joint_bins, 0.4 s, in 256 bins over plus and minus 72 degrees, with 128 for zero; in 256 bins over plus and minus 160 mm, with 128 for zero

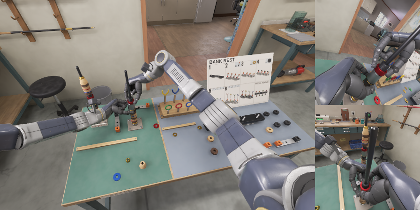R joints 9 72 -47 38 86 -78 -21, 620 3 187, -38 32 -87, 65 76 0, 16, tips 14 24 125, 15 67 127, 7 44 74, -10 40 66, -21 39 59. L joints 28 83 -129 64 51 28 117, 618 10 128, -9 -92 -38, -100 10 0, 14, tips 15 -26 125, 15 -65 126, 6 -45 63, -10 -43 56, -22 -42 50. Torso joints 585. Base. Head -12 45. Camera 115 -16 647, 69 -15 -71, -21 -98 0

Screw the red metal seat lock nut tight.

146 110 116 184 82 151 213 0 130 141 125 130 116 125 129 128 124 128 128 125 129 129 125 128 128 128 128 128 128 128 0 128 128 128 128 128 128 128 128 128 128 128 128 128 128 128 127 128 128 128 128 128
